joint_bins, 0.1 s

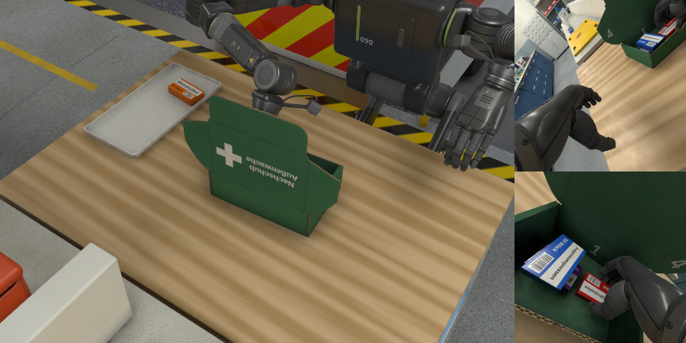R joints 107 27 -99 98 61 -70 74, 579 -53 26, 0 0 -100, 100 7 0, 45, tips 14 14 124, 21 74 125, 5 74 125, -13 74 122, -28 71 109. L joints 106 84 -65 134 86 -87 44, 383 311 152, 0 1 -100, -100 9 0, 81, tips 14 1 124, 21 -95 125, 4 -95 125, -12 -95 122, -28 -95 107. Torso joints 192. Base. Camera 1329 466 953, -58 -40 -71, -56 83 0

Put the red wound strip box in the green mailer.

128 128 128 128 128 128 128 114 129 126 128 128 130 128 127 129 128 128 130 128 128 129 128 128 128 128 128 128 128 128 214 128 128 128 128 128 128 128 128 128 128 128 128 128 128 128 128 128 128 128
